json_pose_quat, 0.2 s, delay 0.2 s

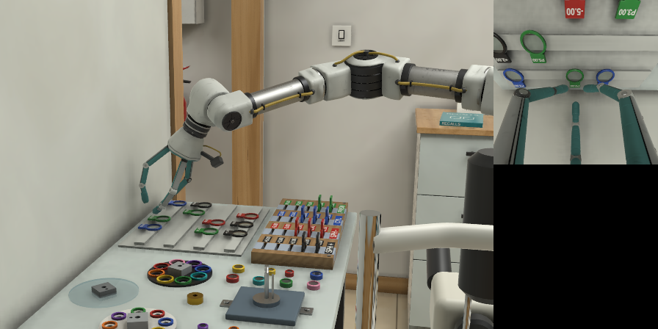R 886 -130 52, 48 3 -88, 38 89 24, 34, tips 0 -24 199, 20 12 200, -20 11 199. Base. Camera 243 1353 542, 26 -93 -24, -96 -27 0
{"arm": {"position": [0.886, -0.130, 0.052], "rotation": [0.238, 0.219, 0.943, 0.073], "gripper": 0.034, "thumb": [0.000, -0.024, 0.199], "index": [0.020, 0.012, 0.200], "middle": [-0.020, 0.011, 0.199]}, "base": [0.000, 0.000, 0.000]}

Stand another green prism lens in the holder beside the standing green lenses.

{"arm": {"position": [0.895, -0.131, 0.051], "rotation": [0.245, 0.219, 0.941, 0.075], "thumb": [0.000, -0.023, 0.199], "middle": [-0.019, 0.011, 0.199]}}
